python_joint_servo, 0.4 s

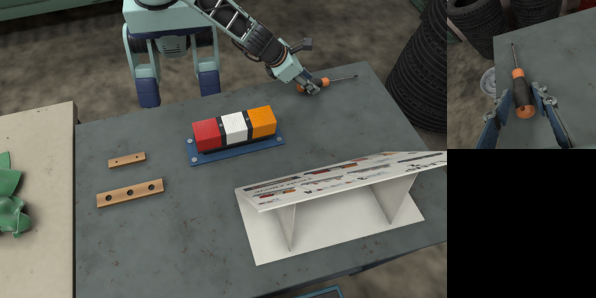R joints 3 59 49 123 -4 -3 109, 302 430 27, -10 66 -74, 99 15 0, 45. Torso joints 375. Camera 908 128 720, -50 2 -86, 10 99 -4
arm.servo_j([0.051, 1.030, 0.850, 2.147, -0.076, -0.054, 1.897])
arm.gripper.move(0.045)
torso.move(0.375)

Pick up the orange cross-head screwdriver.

arm.servo_j([0.054, 1.030, 0.851, 2.147, -0.077, -0.052, 1.895])
arm.gripper.move(0.000)
